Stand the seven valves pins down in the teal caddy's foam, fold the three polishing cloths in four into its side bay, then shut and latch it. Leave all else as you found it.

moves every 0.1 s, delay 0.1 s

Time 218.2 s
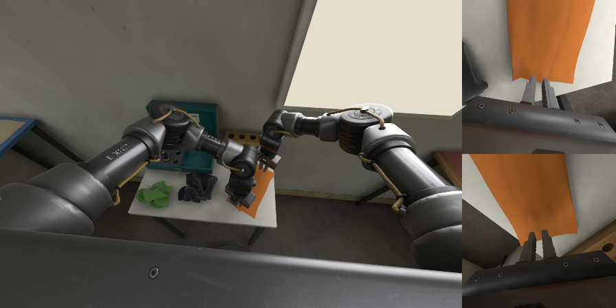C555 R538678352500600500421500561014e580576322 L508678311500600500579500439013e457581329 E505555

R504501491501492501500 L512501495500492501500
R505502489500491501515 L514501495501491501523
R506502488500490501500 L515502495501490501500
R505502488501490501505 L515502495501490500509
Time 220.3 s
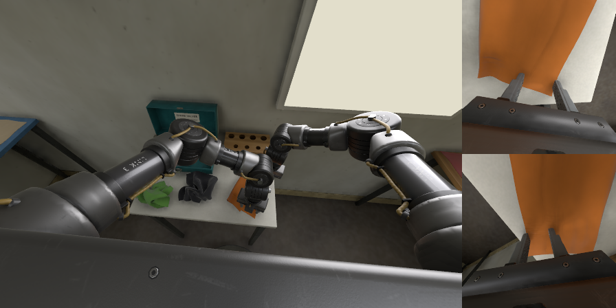C555 R542685343498600501408497538039e588580320 L520685307499600501592502461058e469589322 E505555

R502502499 L503503498
R502502499500500500492 L503503498500500500490
R503502499 L503503498500500501493
R503502499500500500497 L503503498500500500490
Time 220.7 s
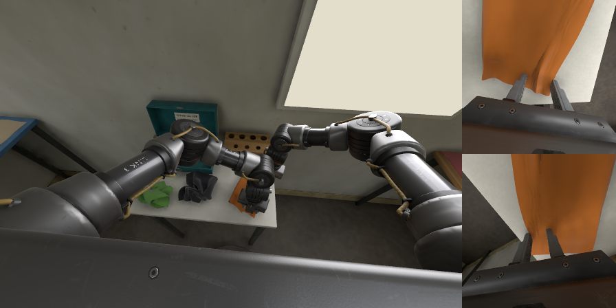C555 R542685343498600501408497538030e588579320 L521685307498600501592502461048e470589322 E505555

L503503499
L503503499500499500495
R503502499500500501500 L504503498
R503502499500500501497 L504503498500500501495
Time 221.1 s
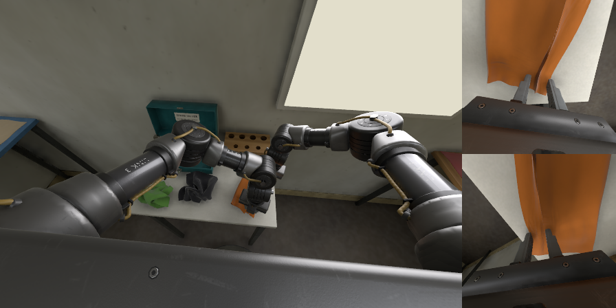C555 R543685343498600501408497538027e589579320 L522685306498600501592502461033e472589321 E505555

R503502499 L504503498
R502502499500500500497 L504503499500500500494
R503502499 L503503499500500500500
R502502499500500500497 L503503499500500501495
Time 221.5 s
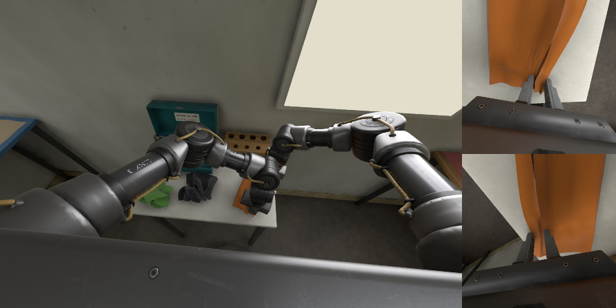C555 R543685342497600502408496538021e590579320 L523685306497600501592503461022e473589321 E505555

R502502499 L503503498
R503502500500500501497 L503503498500500501495
R503502499 L503503498500500501500
L503503498501500501500
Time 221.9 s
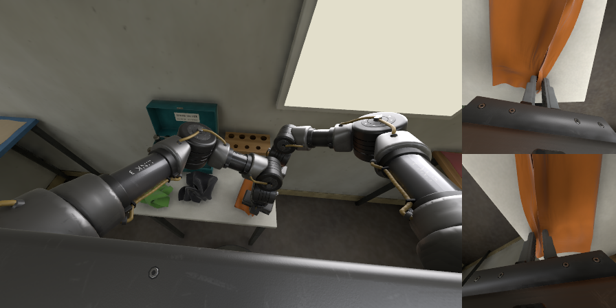C555 R544685342496600502408496538015e591579319 L524685306496600502592504461013e475589320 E505555

hold
hold
hold
R503502499500500500497 L501504499499500500497
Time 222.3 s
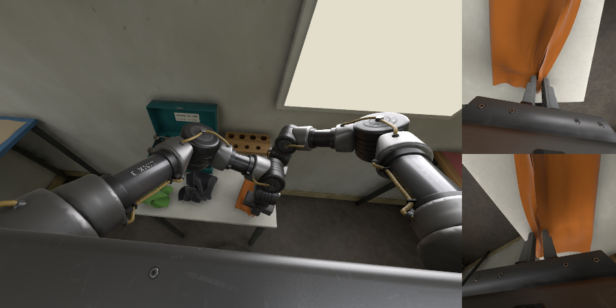C555 R544685342496600502408495538015e591579319 L525685305495600503592506461012e477589319 E505555

R504502499500500500494 L502504499499500500505
R504502498
R503502499 L502504499
hold
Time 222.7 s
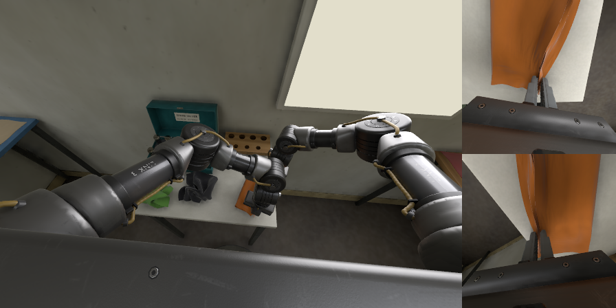C555 R545685342496600502408495538008e592579319 L525685305495600502592506461008e477589319 E505555

hold
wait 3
R502501499 L501502499
R502499499 L501500499
R502498500 L501499500
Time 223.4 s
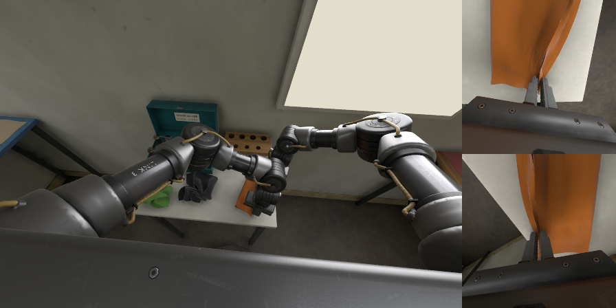C555 R545685342496600502408495538007e593579319 L526685305495600502592506461008e478589318 E505555

R501497500 L500498500
hold
R499499500
hold
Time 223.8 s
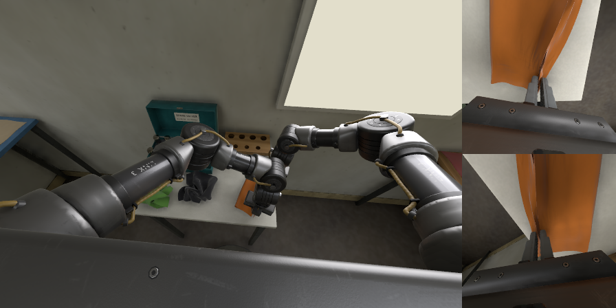C555 R545684341496600502408495538007e593579318 L526684305495600502592505461007e477589318 E505555

R499500500500500500495 L500500500500500500495
hold
hold
R500500500
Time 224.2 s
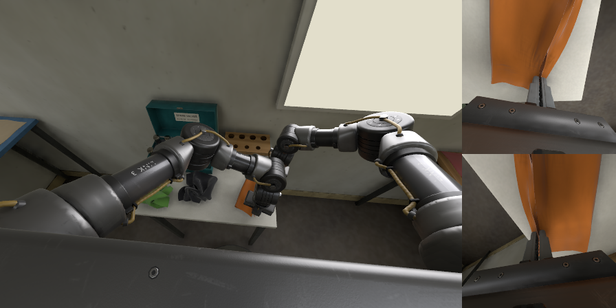C555 R545684341496600502408495538002e593579318 L526684305495600502592505461003e477589318 E505555

hold
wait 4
R498494500500502501500 L497494501500501499500
R497488501500503502500 L495489503500502498500
R495483503499504502500 L492483505500504497500
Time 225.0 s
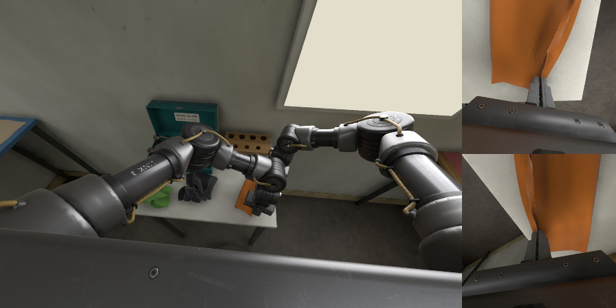C555 R545684341495600502408495539002e593578318 L525684305495600502592505461003e477589319 E505555

R494481503499504502500 L491481505499505496500
R493478503499505502500 L490478505499505496500
R492477503499506502500e502484504 L489477505499506495500e478483516
R492475504499506502500 L489475505499506495500
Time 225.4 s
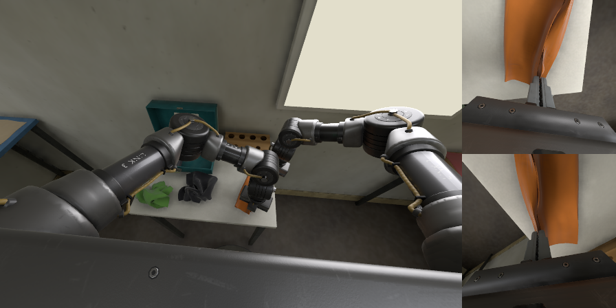C555 R543676342493600501410493544002e595575319 L522676307500600502590501456003e469585324 E505555

R492474504499506502500 L488475507499506495500
R493474504499507503500 L488474507499507495500
R493475504499507503500 L488475508499507494500
R495475505499507503500 L489476508499507494500
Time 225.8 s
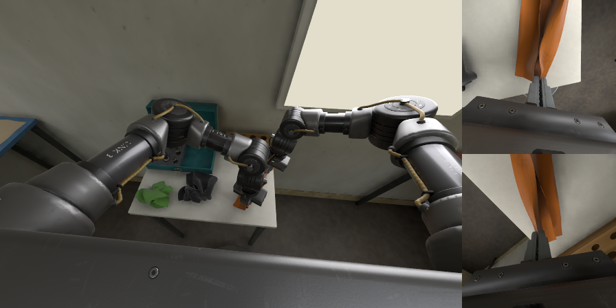C555 R540666344490599501415491552002e596568320 L518666309507600501585494448003e460577330 E505555

R495476505499507503500 L489476509500506495500
R497476505498507502500 L489476509501507496500
R497476506497507502500 L489476511502507498500
R498475507497507502500 L488476512503508498500
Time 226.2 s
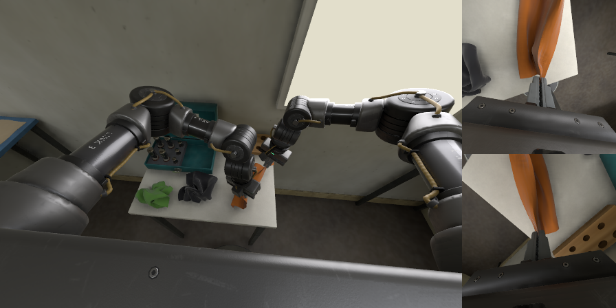C555 R538657346486599501421488560002e598563320 L513657312514599500580488440003e449571334 E505555

R498474508497508502500 L488474515504508498500
R498473509496508502500 L488474516504508498500e483475505
R498474509496508502500 L488474517504508499500
R498474510496508502500 L489474518504508498500
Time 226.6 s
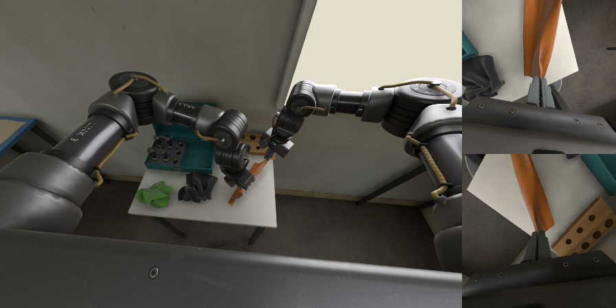C555 R537647349483599498427489568002e598558321 L509647318517599503573490432003e442563336 E505555

R499477509496509502500 L489476519504509498500
R499478510495509502500 L490478519504509498500
R499482508495509502500 L490482519504509498500
R499485507495509502500 L492485520504509498500
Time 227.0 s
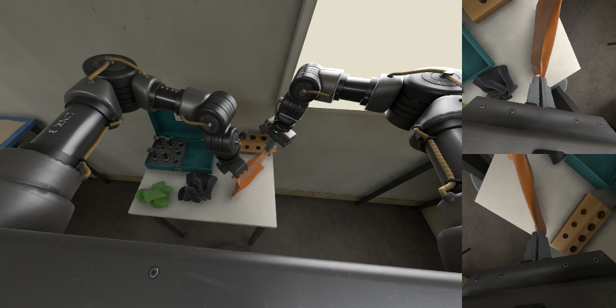C555 R537637353480598494436492576002e597553322 L504637325520598506564492424003e434555337 E505555

R499489506496510502500 L493489520504509498500
R500493505498510502500 L494493520504510499500
R500495505501511501500 L495495520504511500500
R500496504503512501500 L496496521505513501500
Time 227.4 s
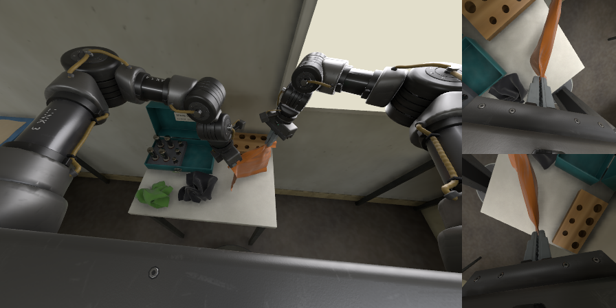C555 R536632355477597492447494584002e597552322 L501633333523597509554495416003e427552337 E505555

R500496504503513501500 L496496522505513501500
R501497505503514502500e511500497 L496497523505514501500
R501497505503515502500 L496497525505514501500
R500498504503515501500 L496498525506515501500
